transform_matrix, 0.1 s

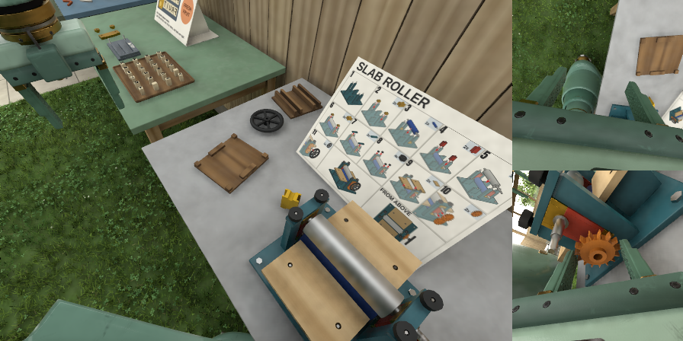R 201 -240 67, 52 83 -20, 55 -50 -67, 62. L 402 357 303, 0 0 -100, 70 -72 0, 86. Base. Head 12 52. Camera 145 15 551, 60 13 -79, 21 -98 0
right matrix: 0.655 0.552 0.516 0.201 -0.233 -0.502 0.833 -0.240 0.719 -0.666 -0.200 0.067; gripper: 0.062
left matrix: 0.717 0.697 0.001 0.402 0.697 -0.717 0.004 0.357 0.004 -0.003 -1.000 0.303; gripper: 0.086
base: 0.000 0.000 0.000
head: 0.208 0.909

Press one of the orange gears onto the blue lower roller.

right matrix: 0.655 0.552 0.516 0.204 -0.233 -0.502 0.833 -0.235 0.719 -0.666 -0.200 0.067; gripper: 0.053
left matrix: 0.717 0.697 0.000 0.402 0.697 -0.717 0.004 0.357 0.003 -0.003 -1.000 0.303
